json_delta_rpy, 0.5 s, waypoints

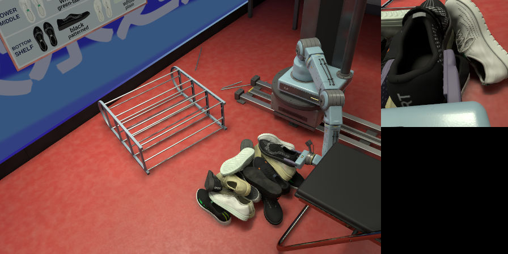R 495 187 175, 2 -99 -11, -100 -3 8, 62. Base. Camera 1730 757 1593, -50 -55 -67, -66 74 -10

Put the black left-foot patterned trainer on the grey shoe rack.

{"arm": {"position": {"x": 5.4, "y": -0.7, "z": -0.2}, "rotation": {"roll": 0.0, "pitch": 0.1, "yaw": -0.1}, "grip": 0.68}, "base": {"forward": 0.0, "left": -0.2, "turn_left": 0.0}}
